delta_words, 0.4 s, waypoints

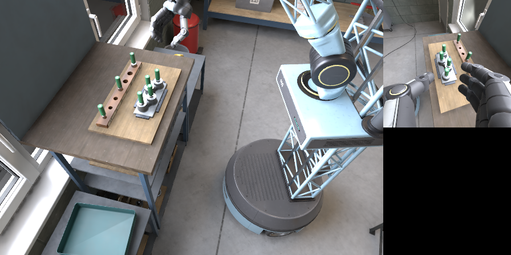R -97 681 951, -40 66 -64, -85 -1 53, 59, tips 0 -42 176, 30 40 178, 0 40 178, -30 40 178. Base. Camera 1771, 1 81 59, 100 -2 0

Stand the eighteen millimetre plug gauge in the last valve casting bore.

done
